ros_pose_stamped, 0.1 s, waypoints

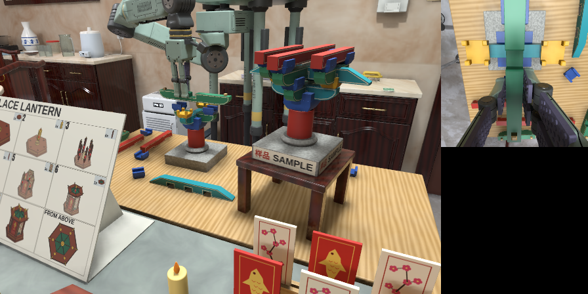R 536 218 223, 0 -1 -100, 93 36 0, 19. Base. Camera 1069 962 421, -62 -68 -39, -73 68 -2
pose: {position: {x: 0.5358, y: 0.2179, z: 0.2233}, orientation: {x: 0.566, y: 0.824, z: -0.003, w: 0.001}}
gripper: {position: 0.0191}
base: {forward: 0.0000, left: 0.0000, turn_left: 0.000}

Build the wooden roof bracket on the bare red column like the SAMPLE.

pose: {position: {x: 0.5361, y: 0.2181, z: 0.2174}, orientation: {x: 0.562, y: 0.827, z: -0.001, w: 0.001}}
gripper: {position: 0.0100}
base: {forward: 0.0001, left: 0.0000, turn_left: 0.000}
